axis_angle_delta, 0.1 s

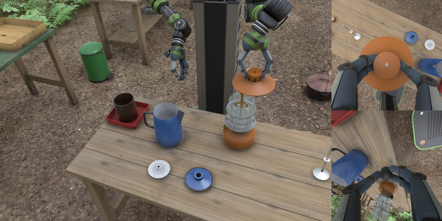R 322 -81 174, 37 21 -91, -91 29 -30, 18, tips 0 -20 144, 12 14 146, -12 15 146. L 504 279 367, 40 12 -91, 27 -96 -1, 45, tips 0 32 145, 12 -28 146, -12 -30 146. Base. Camera 1415 343 1002, -67 -33 -66, -35 93 -11

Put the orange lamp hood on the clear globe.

right position: 0.0 0.0 0.0; gripper: 0.3; thumb: 0.0 1.6 -0.5; index: 0.0 -0.9 -0.3; middle: 0.0 -1.7 -0.8
left position: -0.4 -3.3 -1.1; rotation: -0.02 0.02 -1.00 2.3; gripper: 3.0; thumb: 0.0 -2.1 -0.6; index: 0.0 1.7 -0.5; middle: 0.0 1.8 -0.5
base: 0.0 0.0 0.0
